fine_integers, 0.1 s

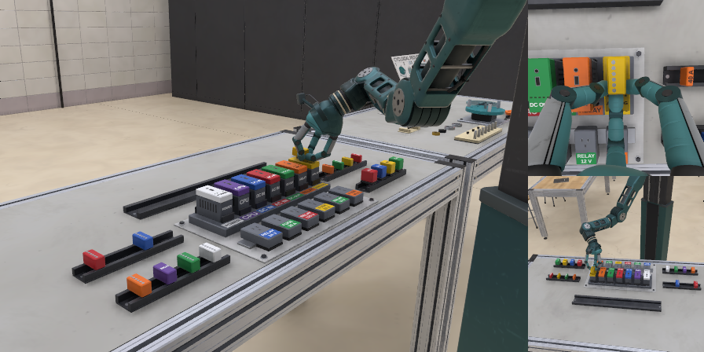R 634 66 894, 36 24 -90, 9 -97 -22, 6, tips 0 -15 151, 16 9 151, -1 0 145. Base. Camera -532 512 1245, 91 -26 -31, -27 -96 2
63434,6576,89377,-28521,-697,-5410,633,0,-1544,15125,1590,918,15122,-52,30,14480,0,0,0

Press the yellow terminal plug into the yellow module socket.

63587,6626,88859,-28603,-675,-5264,0,150,-145,14374,-61,-533,13922,298,-170,14230,9,0,4
